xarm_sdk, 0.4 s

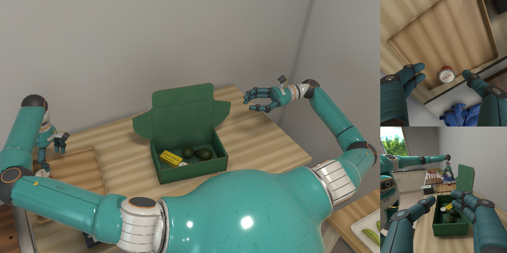R 471 -229 272, 0 100 -8, 100 0 -1, 30, tips 0 -24 145, 12 22 146, -12 23 147. L 526 471 124, 0 -1 -100, -89 46 0, 73, tips 0 45 145, 12 -44 146, -12 -44 147. Base. Camera -389 269 1028, 71 -23 -67, -28 -96 3
right.set_servo_cartesian([470.8, -229.5, 272.0, -173.4, -85.2, 83.3])
right.set_gripper_position(199)
right.move_thumb(0.0, -24.0, 145.3)
right.move_index(11.5, 22.4, 146.3)
right.move_middle(-11.5, 22.9, 146.7)
left.set_servo_cartesian([526.1, 470.9, 124.1, -179.7, -0.3, -117.5])
left.set_gripper_position(489)
left.move_thumb(0.0, 45.4, 145.4)
left.move_index(11.5, -44.1, 146.5)
left.move_middle(-11.5, -44.3, 146.8)
base.move(0.0, 0.0, 0.0)

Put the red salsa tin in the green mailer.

right.set_servo_cartesian([470.9, -229.5, 272.0, -173.3, -85.2, 83.2])
right.set_gripper_position(201)
right.move_thumb(0.0, -23.9, 145.3)
right.move_index(11.5, 22.7, 146.4)
right.move_middle(-11.5, 22.8, 146.2)
left.set_servo_cartesian([534.5, 523.4, 124.5, -180.1, -0.1, -110.5])
left.set_gripper_position(494)
left.move_thumb(0.0, 46.0, 145.3)
left.move_index(11.5, -44.9, 146.4)
left.move_middle(-11.5, -44.7, 146.8)
base.move(0.0, -0.1, 0.0)
